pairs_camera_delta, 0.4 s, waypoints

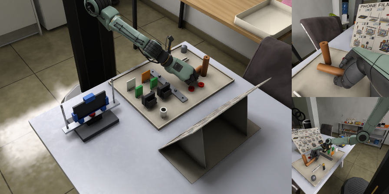R 219 -106 1493, 38 27 89, 73 50 -46, 22, tips 20 27 149, 20 85 150, 8 52 89, -14 48 80. Base. Camera 1778, 1 -70 -71

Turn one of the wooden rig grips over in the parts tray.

position x=-1 y=+1 z=+1 rotation rx=-0.1 ry=+0.1 rz=+0.0 grip=-3 thumb thumb_x=+0 thumb_y=+3 thumb_z=+0 index index_x=+0 index_y=-2 index_z=+0 middle middle_x=+0 middle_y=+0 middle_z=+0 ring ring_x=+0 ring_y=+0 ring_z=+0 | base forward=+0 left=+0 turn_left=+0.0
